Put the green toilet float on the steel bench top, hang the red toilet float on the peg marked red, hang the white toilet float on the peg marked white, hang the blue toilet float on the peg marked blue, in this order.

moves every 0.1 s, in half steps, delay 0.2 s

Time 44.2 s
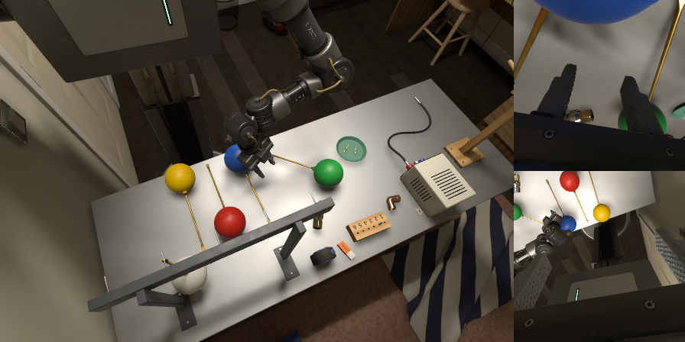C564 R445540310500600500405500470110e390486343 L510714355538591486564485575048e555650405

L388498453499536516500
L395500460498534515500
L409500469497528512500
L427500473498524511500
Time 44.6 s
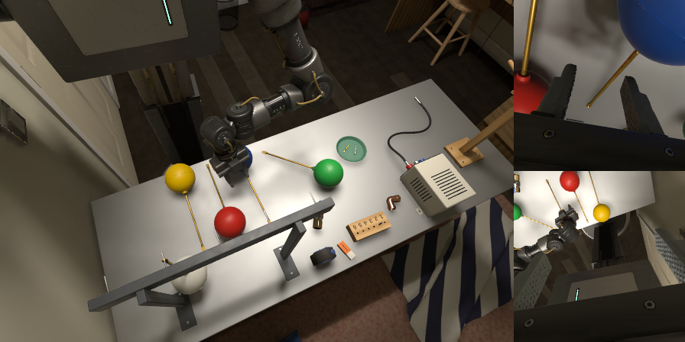C564 R445540310500600500405500470110e390486343 L486713345523595478583493555048e542658398

L446500480499518509500
L466502490500512504500
L480500494
hold
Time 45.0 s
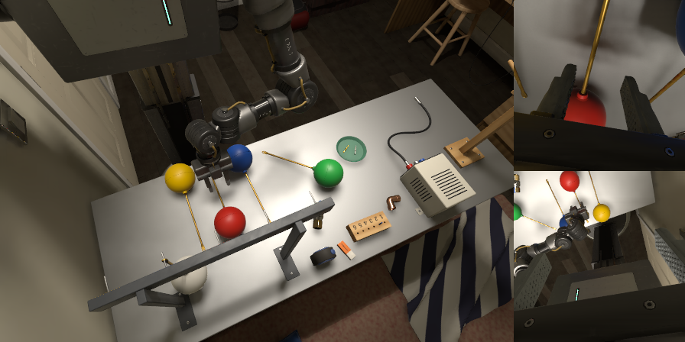C564 R445540310500600500405500470110e390486343 L472713340513596474591499541048e531663396

hold
hold
L502510497499500502490
L503520495499500502480
L505538492500500500500
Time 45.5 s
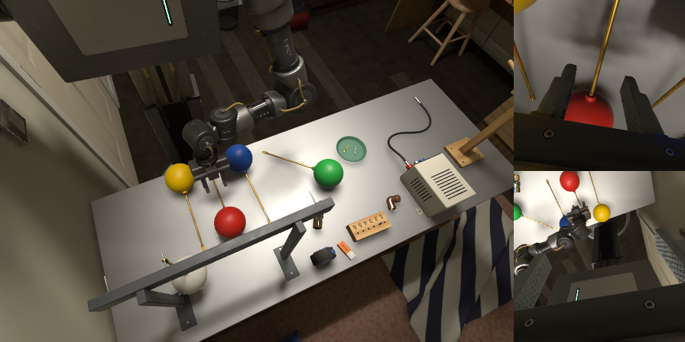C564 R445540310500600500405500470110e390486343 L471713339512596473592500540048e530663395

L504550486
L505552484
L506544487
L504530493
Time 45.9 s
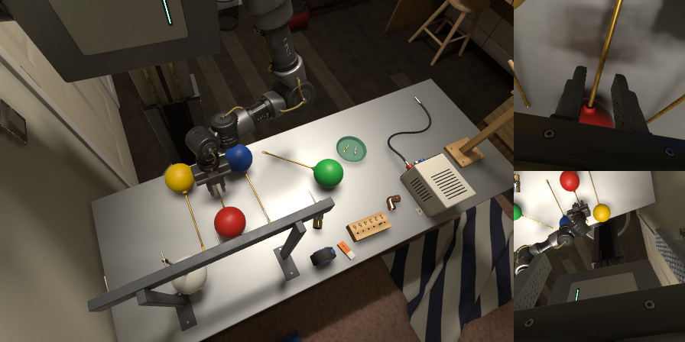C564 R445540310500600500405500470110e390486343 L472721337512596473592500540028e529664397

L503516495
L502506497
L500502500
hold
